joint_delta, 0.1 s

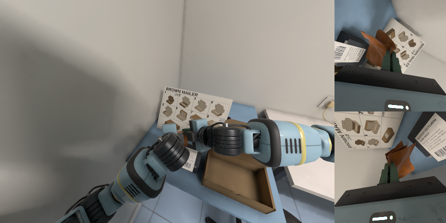R joints 108 44 -98 126 32 -57 -8, 520 -81 972, 68 40 -62, -62 -14 -77, 3. L joints 58 -2 -52 115 -14 -104 -36, 508 -14 973, 79 -2 -61, 61 13 78, 3. Torso joints 436. Base. Camera 184 0 1359, 78 0 -63, 0 -100 0

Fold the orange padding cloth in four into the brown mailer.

R501503499501500497500501 L500500501498498497501497 B500502453
